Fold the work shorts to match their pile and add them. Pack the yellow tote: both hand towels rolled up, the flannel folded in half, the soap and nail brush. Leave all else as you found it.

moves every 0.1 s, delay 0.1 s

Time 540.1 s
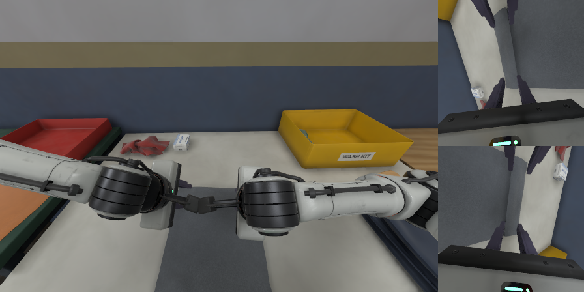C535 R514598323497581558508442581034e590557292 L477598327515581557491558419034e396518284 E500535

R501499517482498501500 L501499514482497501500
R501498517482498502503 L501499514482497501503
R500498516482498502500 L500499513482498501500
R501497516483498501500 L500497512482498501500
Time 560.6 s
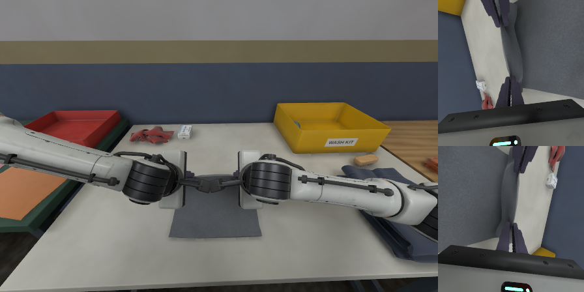C535 R515598343492568573501427569008e595563288 L478598344510568572499573431004e404519289 E500535

R501503491511501500500 L500503492512500500500
R500504490510501500500 L500504490511500500500
R500504490510500500500 L500504490510500500500
R500506489508500500500 L500505490507500500500
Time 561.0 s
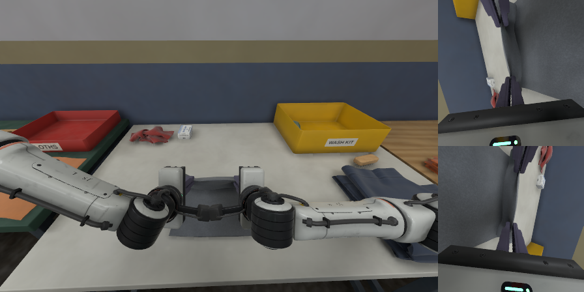C535 R515599340493554584501416555008e595568286 L478599340511554584499584446004e406525292 E500535

R500506489505500500500 L499506489504500500500
R499506489503500500500e498504499 L499507488504499500500e509509506
R500506489503500500500 L500507488
R500507489501500500500 L500508489
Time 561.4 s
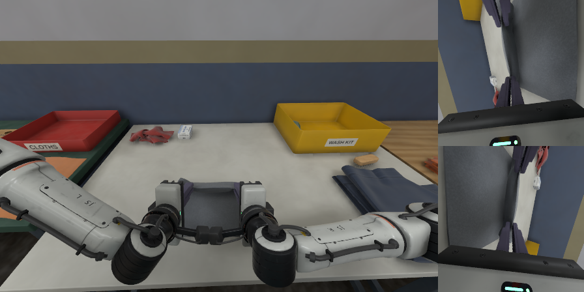C535 R515601335492547588501412547008e595572284 L478601335511547588499588453004e409530294 E500535

R500509489498500500500 L500509490498500500500
R500510489496500499500 L499510489496500500500
R500509490496500499500 L500509490496500500500
R500505494 L500505494
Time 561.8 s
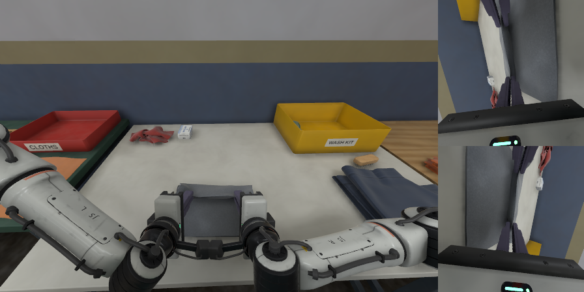C535 R515605330492549587501413549008e594574283 L478605331510549587500587451004e411533295 E500535

hold
hold
hold
R500499500500499500500 L500499498500499500500
R500498500500497500500 L500497496500497500500
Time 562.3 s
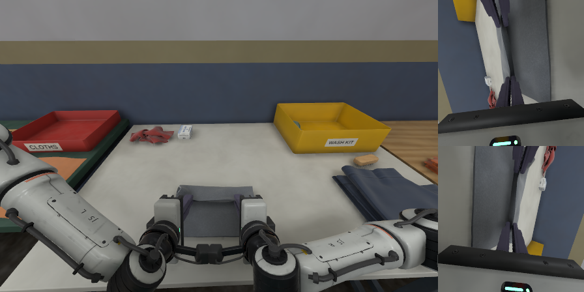C535 R515606328493550586500414551008e594574283 L478606329510550586500586450004e411534295 E500535

R501497500500496500500 L500497494500496501500
R500497500500496501500 L500497494500496501500
R500499500500496500500 L500500495500496500500
R500502500500496500500 L500502496501496500500
